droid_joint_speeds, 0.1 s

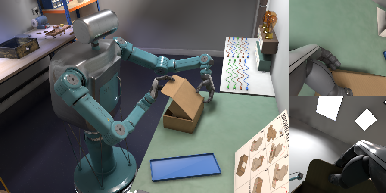R joints 56 7 -91 95 -99 -71 108, 474 132 964, 88 45 16, -18 1 98, 4, tips 15 33 124, 21 53 126, 4 52 125. L joints 65 24 -18 60 72 -94 58, 628 180 859, -33 -89 -32, -64 -4 77, 60, tips 15 -10 124, 21 -84 126, 4 -84 125. Torso joints 193. Base. Camera 806 -968 1582, -35 77 -52, 93 37 -8

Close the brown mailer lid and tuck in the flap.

[0.00, 0.00, 0.00, 0.00, 0.00, 0.00, 0.00, 1.00, 0.008, 0.035, -0.018, 0.001, -0.037, -0.014, 0.000, 0.005, -0.013, 0.00, 0.00, 0.00, 0.00, 0.00, 0.00, 0.00, 0.38, 0.000, 0.000, 0.000, 0.000, 0.000, 0.000, 0.000, 0.000, 0.000, 0.000, 0.000, 0.000, 0.00]
